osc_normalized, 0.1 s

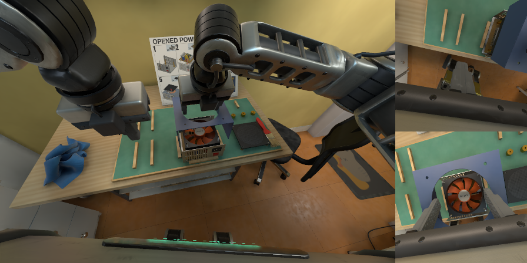R 408 8 205, 39 10 -91, 24 -97 0, 83. L 289 154 227, 16 4 -99, 24 -97 0, 0. Base. Head 3 51. Camera 116 4 461, 62 3 -78, 5 -100 0

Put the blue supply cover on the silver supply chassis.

[0.000, 0.003, -0.015, 0.000, 0.000, 0.000, -0.57, 0.000, 0.000, 0.000, 0.000, 0.000, 0.000, 1.00, 0.000, 0.000, 0.000, 0.000, 0.000]
